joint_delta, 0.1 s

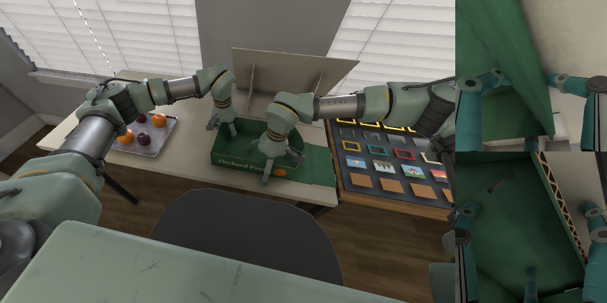R joints 94 21 -110 107 -117 85 124, 441 -57 13, 2 0 -100, -47 88 -1, 142, tips 0 -82 147, 70 41 147, -71 41 146. L joints 77 28 -83 89 -137 100 129, 565 112 21, 15 -8 -99, -14 98 -10, 40, tips 0 29 139, 25 -14 141, -24 -12 141. Torso joints 258. Base. Head 12 54. Camera 90 15 524, 58 12 -81, 20 -98 0

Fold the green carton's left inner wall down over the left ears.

R479497491480499487488491t500514504i487497504m513489505 L504490491470500507493482t500496498i491508495m504503498 T499 B500500500 E500500
